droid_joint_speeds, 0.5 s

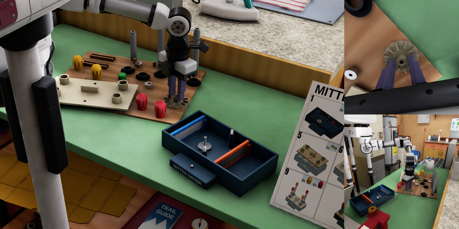R joints -37 99 102 106 84 76 -45, 712 -122 36, 0 0 -100, -38 -93 0, 27. Torso joints 612. Base. Camera -363 -627 768, 75 36 -56, 45 -90 2

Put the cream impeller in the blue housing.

[0.00, 0.01, 0.01, 0.00, -0.01, -0.01, 0.00, 1.00, -0.006, 0.000, 0.000, 0.000]
